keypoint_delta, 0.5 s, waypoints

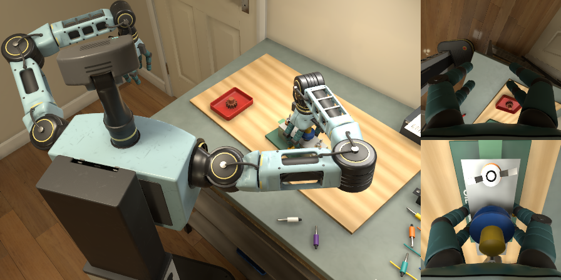R 203 974 847, -1 100 -1, -83 -1 -56, 51, tips 18 -33 130, 19 34 131, -19 34 131, -19 -33 131. L -320 851 1079, 0 100 0, 38 0 92, 60, tips 19 38 131, 19 -38 131, -19 -38 130, -19 37 131. Base. Camera 1033, -7 75 66, 100 9 0

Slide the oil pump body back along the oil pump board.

R582486559495499483508500520t500533488i500452477m500452477r500547477 L498500499503499504499499495t500500500i500500500m500500500r500500500 B500500500
